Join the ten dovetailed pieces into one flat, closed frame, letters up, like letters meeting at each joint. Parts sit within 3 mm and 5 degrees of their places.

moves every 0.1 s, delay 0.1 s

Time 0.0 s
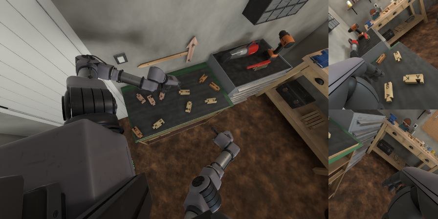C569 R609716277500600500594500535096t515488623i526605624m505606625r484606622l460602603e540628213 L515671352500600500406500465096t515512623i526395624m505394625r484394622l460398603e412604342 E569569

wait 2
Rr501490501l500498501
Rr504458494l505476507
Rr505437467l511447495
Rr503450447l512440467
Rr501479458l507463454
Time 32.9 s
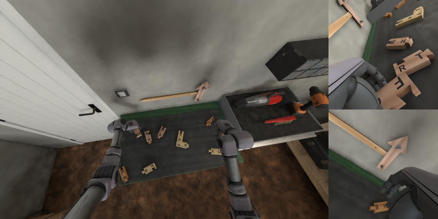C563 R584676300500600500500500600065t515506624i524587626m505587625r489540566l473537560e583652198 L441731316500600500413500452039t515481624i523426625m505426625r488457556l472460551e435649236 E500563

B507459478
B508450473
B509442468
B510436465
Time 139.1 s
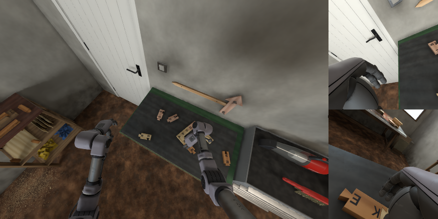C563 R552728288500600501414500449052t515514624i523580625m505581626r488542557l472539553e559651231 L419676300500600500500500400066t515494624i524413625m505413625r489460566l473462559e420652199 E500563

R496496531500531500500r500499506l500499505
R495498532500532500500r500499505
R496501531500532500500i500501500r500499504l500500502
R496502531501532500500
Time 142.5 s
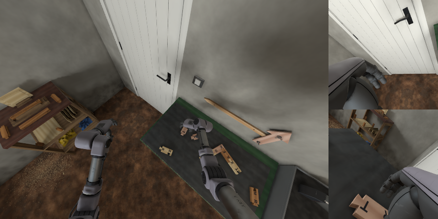C563 R548730318500600500414500551065t514507624i524587625m505587626r489540566l473538559e558649236 L419676300500600500500500400066t515494624i524413625m505413625r489460566l473462559e420652199 E500563

R498515501t501508500i499493500m500493500
R498519501t500510500i499490500m500490500
R499518500t500511500i499490500m500490500
R500515500t500503500i500498500m500498499
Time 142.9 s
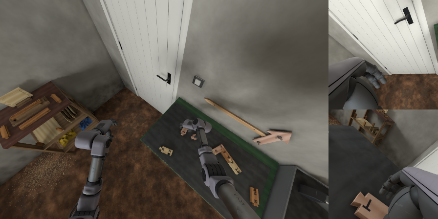C563 R547736319500600500414500551048t515515624i523578625m505578626r489540566l473538559e558647241 L419676300500600500500500400066t515494624i524413625m505413625r489460566l473462559e420652199 E500563

R500511500t500498500i500499500m500499500
Rt500500499i500498500m500498500
Rt500506499i500495499m500495499r500500499l500500499
R500500500t501511499i500494499m500494499r500500497l500500497
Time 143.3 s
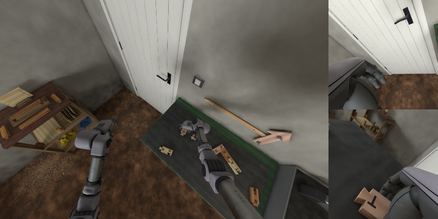C563 R547739319500600500414500551043t515517624i523575625m505575625r489540566l473538559e558646243 L419676300500600500500500400066t515494624i524413625m505413625r489460566l473462559e420652199 E500563

Rt501511499i500495499m500494499
Rt501511499i500494500m500494499r500500497l500500498
Rr500500497l500500498
Rl500500498
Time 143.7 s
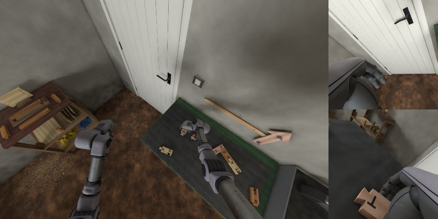C563 R547739319500600500414500551040t515519624i523574625m505573625r489540562l473538556e558646243 L419676300500600500500500400066t515494624i524413625m505413625r489460566l473462559e420652199 E500563

Rr500500497l500500498
R500497500
R500493500r500501497l500501498
R500486500
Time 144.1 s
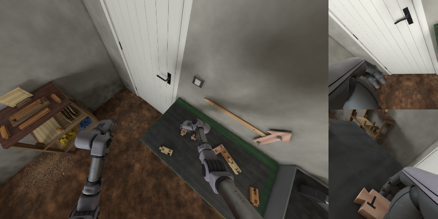C563 R547739319500600500414500551040t515519624i523573626m505573625r489540559l473538554e558647242 L419676300500600500500500400066t515494624i524413625m505413625r489460566l473462559e420652199 E500563

R500482500
R500483500t501510499i500495499m500495499r500501499l500501498
R500486500t501509499
R500492500r500501499l500501499
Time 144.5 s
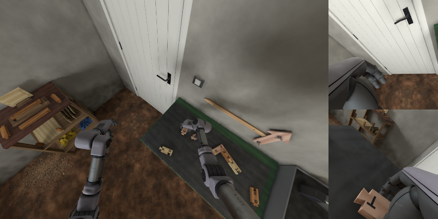C563 R547732319500600500414500551040t515518624i523573626m505573625r488542557l472539552e558649237 L419676300500600500500500400066t515494624i524413625m505413625r489460566l473462559e420652199 E500563

Ri500496499m500496499r500501499
R500500500t500509499l500501500
hold
Rt501510498i500495499 B499499499
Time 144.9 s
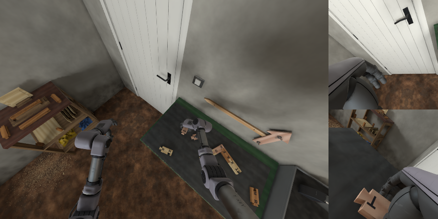C563 R547731319500600500414500551040t515518625i523573625m505573625r488543556l472540551e558649237 L419676300500600500500500400066t515494624i524413625m505413625r489460566l473462559e420652199 E500563

Rt501511498m500495498 B497498492
B494494480
R501500499t501511498 B489490465
B484486451
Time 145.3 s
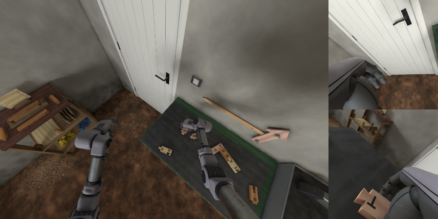C563 R547731319500600500414500551040t515519624i523573625m505573625r488543556l472540551e560649235 L419676300500600500500500400066t515494624i524413625m505413625r489460566l473462559e421652199 E500563

B480484439
Ri500494499 B477482431
B475481425
B474480422
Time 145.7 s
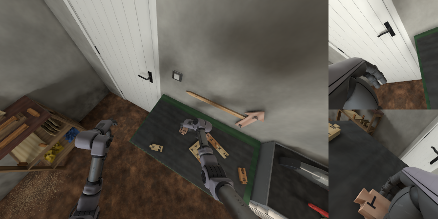C563 R547731319500600500414500551040t515519624i523573625m505573625r488543556l472540551e561649234 L419676300500600500500500400066t515494624i524413625m505413625r489460566l473462559e422652200 E500563

B475480423
B476481426
B479483435
B482485444
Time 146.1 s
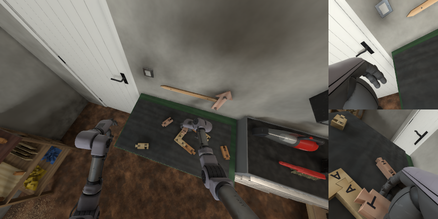C563 R547731319500600500414500551040t515519624i523573625m505573625r488543556l472540551e560649234 L419676300500600500500500400066t515494624i524413625m505413625r489460566l473462559e421652200 E500563

B486488457
B491492471
B496496485
hold
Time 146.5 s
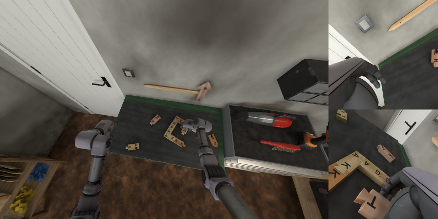C563 R547731318500600500414500551040t515519624i523573625m505573625r488543556l472540551e558649237 L419676300500600500500500400066t515494624i524413625m505413625r489460566l473462559e420652199 E500563

hold
hold
hold
hold
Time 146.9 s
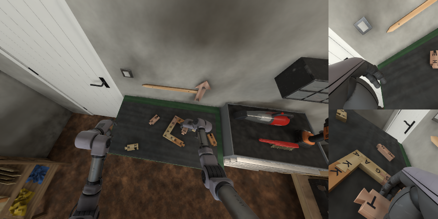C563 R547731319500600500414500551040t515519624i523573625m505573625r488543556l472540551e558649237 L419676300500600500500500400066t515494624i524413625m505413625r489460566l473462559e420652199 E500563

R504498500500505500500
R508496499500511500500
R514494498500519500500
R517492498500524500500
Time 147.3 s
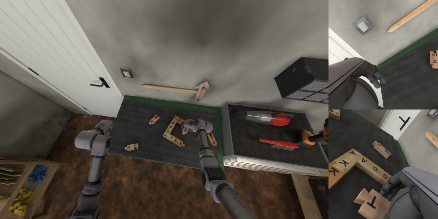C563 R550729318500600500422500563040t515519624i523573625m505573625r488543556l472540551e559651232 L419676300500600500500500400066t515494624i524413625m505413625r489460566l473462559e420652199 E500563

R521492498500528500500
R522493498500531500500
R523495498500532500500
R522497498500532500500
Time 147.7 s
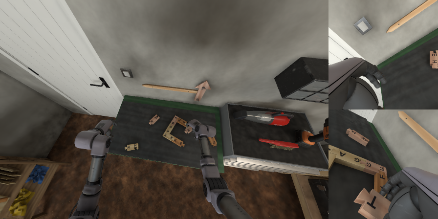C563 R559726317499600499455500590040t515519624i523573625m505573625r488543556l472540551e559654221 L419676300500600500500500400066t515494624i524413625m505413625r489460566l473462559e420652199 E500563

R522499498501531499500
R523501497501531499500
R523503497500531499500
R522505498500532500500
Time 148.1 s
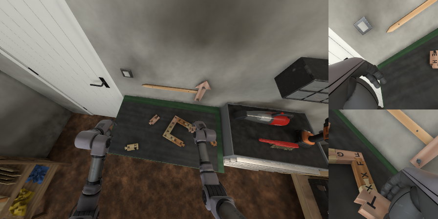C563 R569726316500600500498500600040t515519624i523573625m505573625r488543556l472540551e557655216 L419676300500600500500500400066t515494624i524413625m505413625r489460566l473462559e420652199 E500563

R521508498500531500500
R520511497500530499500
R518510499500524499500
R514509499500520499500
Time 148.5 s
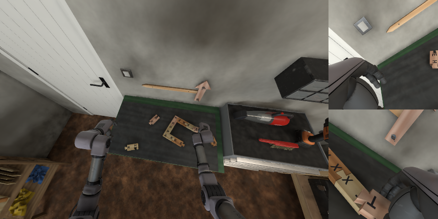C563 R577730315500600500538500593040t515519624i523573625m505573625r488543556l472540551e556655217 L419676300500600500500500400066t515494624i524413625m505413625r489460566l473462559e420652199 E500563

R511507499500515499500
R506505499500510500500
R503503500500505500500
hold
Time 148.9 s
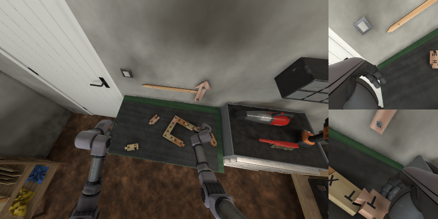C563 R580732315500600500552500585040t515519624i523573625m505573625r488543556l472540551e556655219 L419676300500600500500500400066t515494624i524413625m505413625r489460566l473462559e420652199 E500563

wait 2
R500501499
hold
R500503499
R500504500
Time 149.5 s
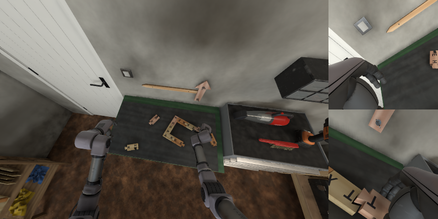C563 R580733315500600500552500585040t515519624i523573625m505573625r488543556l472540551e556655219 L419676300500600500500500400066t515494624i524413625m505413625r489460566l473462559e420652199 E500563

R500506500
R500507500
R500508500
R500510500
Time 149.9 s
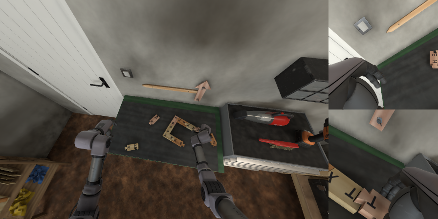C563 R580735315500600500552500585040t515519624i523573625m505573625r488543556l472540551e557654221 L419676300500600500500500400066t515494624i524413625m505413625r489460566l473462559e420652199 E500563

R500510500
R499509501
R499506501
R499503501
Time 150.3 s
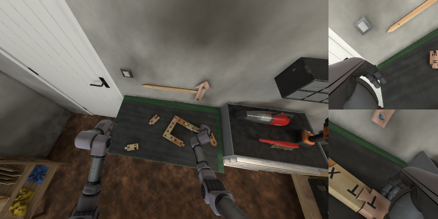C563 R580739315500600500552500585040t515519624i523573625m505573625r488543556l472540551e557654223 L419676300500600500500500400066t515494624i524413625m505413625r489460566l473462559e420652199 E500563

R500501500
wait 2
Rt501506500i500497500m500498500
R500500500t500499500i500499500m500499500
R500499500i500501500m500501500
R500497500
R500490500t500500499i500501500m500501500
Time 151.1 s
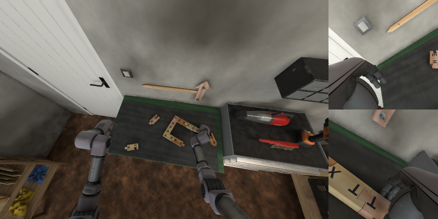C563 R580739315500600500552500585043t515517624i523574625m505574625r488543556l472540551e557654223 L419676300500600500500500400066t515494624i524413625m505413625r489460566l473462559e420652199 E500563

R501481499500501500500t500499500i500502500m500502500
R508473495500507500500t500495500i500505500m500505500
R516471490499515500500t500492500i501509500m500509500r500498505l500498504
R525481486499523500500t500491500i501510500m500510500r500497506l500499504
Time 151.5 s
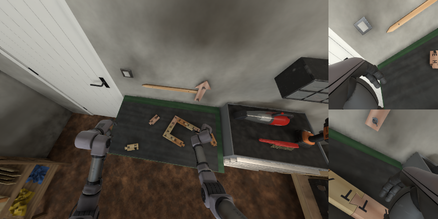C563 R583729313500600500561500579053t515512624i523580625m505580625r488542557l472540552e557655217 L419676300500600500500500400066t515494624i524413625m505413625r489460566l473462559e420652199 E500563

R531494483500529500500r500498508l500499504
R533503482500531500500l500499504
R533506481500530500500r500500504l500499504
R528506485500526499500i500501500m500501500l500499503
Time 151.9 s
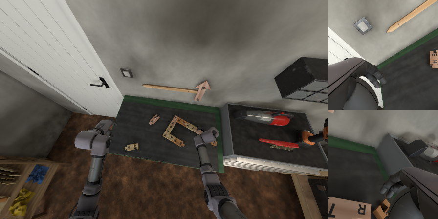C563 R596729306499600500587500549065t515506624i524586625m505586625r489540565l473538558e561655217 L419676300500600500500500400066t515494624i524413625m505413625r489460566l473462559e420652199 E500563

R524506487500522499500
R517505491499515500500
R510504494499510500500
R505502497
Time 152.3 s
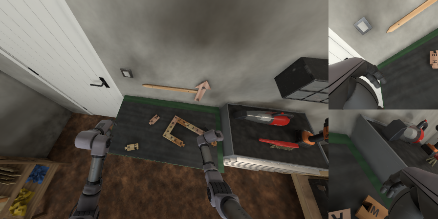C563 R603731302500600500597500526066t514506624i524587625m505587625r489540566l473538559e564654220 L419676300500600500500500400066t515494624i524413625m505413625r489460566l473462559e420652199 E500563

hold
hold
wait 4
R499501501
hold
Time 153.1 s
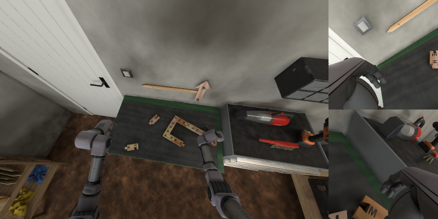C563 R604731301500600500597500525066t514506624i524587625m505587625r489540566l473538559e564654220 L419676300500600500500500400066t515494624i524413625m505413625r489460566l473462559e420652199 E500563

hold
hold
R500506499t501503500i500498500m500498500
R501512499t501507500i500495500m500495500
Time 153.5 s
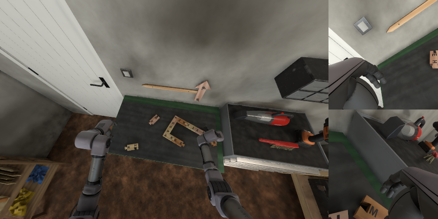C563 R604732302500600500597500525065t515507624i524587625m505587625r489540566l473538559e564654221 L419676300500600500500500400066t515494624i524413625m505413625r489460566l473462559e420652199 E500563

R501516499t500510500i499492500m500492500
R500516500t500511500i499490500m500490500
R500513500t500500501i500497500m500497500
R500509500t500504500i500498500m500498500r500500499
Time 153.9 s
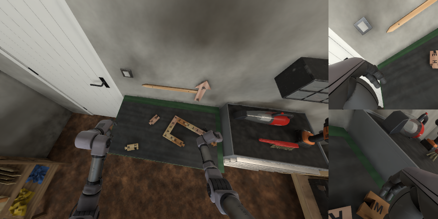C563 R604738301500600500597500525046t515517624i523577625m505577625r489540566l473538559e564653224 L419676300500600500500500400066t515494624i524413625m505413625r489460566l473462559e420652199 E500563

R500505500t500499500i500498500m500499500r500500501
Rt500504500i500495500m500495500r500500501
Rt500501500i500499500m500499500
Rt500506499i500498499m500498499r500500499
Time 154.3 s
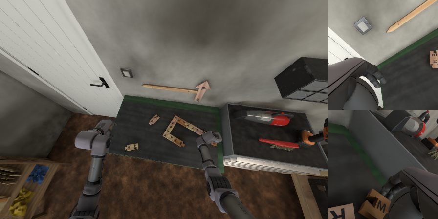C563 R604739302500600500597500525043t515517625i523575626m505575625r489540567l473538559e563653225 L419676300500600500500500400066t515494624i524413625m505413625r489460566l473462559e420652199 E500563

Rt501510498i500496499m500497499r500500497l500500498
Rt501511498i500494499m500495499
Rr500500497l500500497
R500499500t500510499i499493500m500494499r500500497
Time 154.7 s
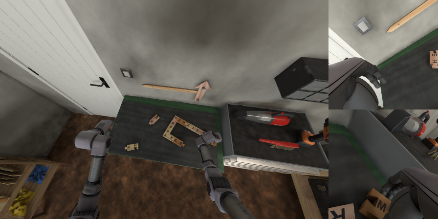C563 R604740301500600500597500525040t515520624i523575625m505575625r489540563l473538557e563653225 L419676300500600500500500400066t515494624i524413625m505413625r489460566l473462559e420652199 E500563

R500496500r500500497l500500498
R500492500r500500497l500500498
R501487500
R501483500t502511498i500495499r500501497l500501498
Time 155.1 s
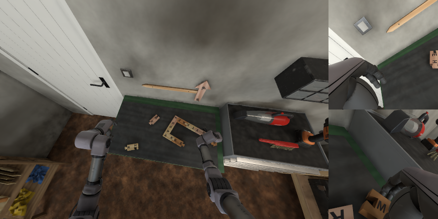C563 R604737301500600500597500525040t514519624i523574626m505574625r489540560l473538554e564654223 L419676300500600500500500400066t515494624i524413625m505413625r489460566l473462559e420652199 E500563

R500482500
R500485500
Rr500501498l500501498
R500497500
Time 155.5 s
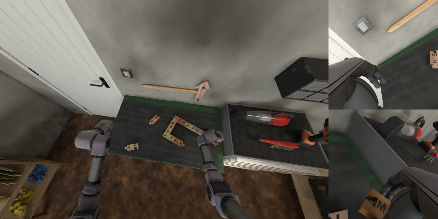C563 R604731301500600500597500525040t515520624i523574626m505574625r488541557l473539552e564654220 L419676300500600500500500400066t515494624i524413625m505413625r489460566l473462559e420652199 E500563

hold
hold
R498499499500495500500
R496497499500489500500
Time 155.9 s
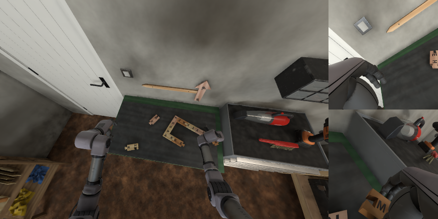C563 R603730301500600500596500527040t515520624i523574626m505574625r488542556l472539551e564654219 L419676300500600500500500400066t515494624i524413625m505413625r489460566l473462559e420652199 E500563

R493496497500481500500
R490494497500475500500
R488493496500470500500
R487493496500468500500
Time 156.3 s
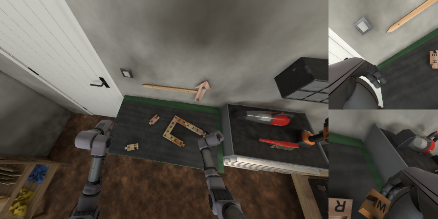C563 R599728300500600500582500557040t515520624i523574626m505574625r488542556l472539551e565656209 L419676300500600500500500400066t515494624i524413625m505413625r489460566l473462559e420652199 E500563

R488495496500468500500
R487496496500467500500
R487497496500467501500
R487497496500467501500
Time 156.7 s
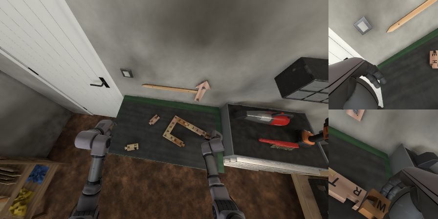C563 R594726299500600499548500588040t515520624i523574626m505574625r488542556l472539551e568655201 L419676300500600500500500400066t515494624i524413625m505413625r489460566l473462559e420652199 E500563

R487498496500467501500t500511498r500501500l500501500
R487499496500467500500
R487500497500467500500
R487501496500467501500
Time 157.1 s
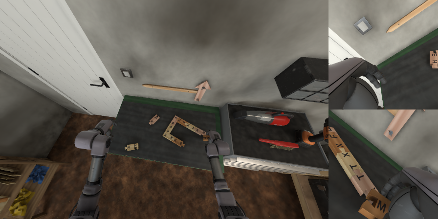C563 R589726297501600500504500600040t515520624i523574626m505574625r488543556l472540551e573654197 L419676300500600500500500400066t515494624i524413625m505413625r489460566l473462559e420652199 E500563

R487503496500467501500
R488504496500468501500
R487506496499467500500
R487507496499467500500
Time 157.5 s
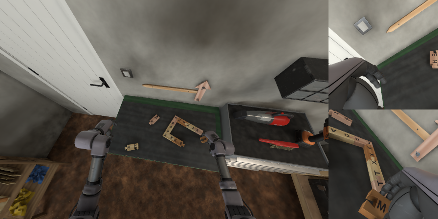C563 R584727296501600500459500591040t515520624i523574626m505574625r488543556l472540551e579653199 L419676300500600500500500400066t515494624i524413625m505413625r489460566l473462559e420652199 E500563

R487508496499467501500
R488509497499469501500
R489509497499473501500
R490508498499478501500
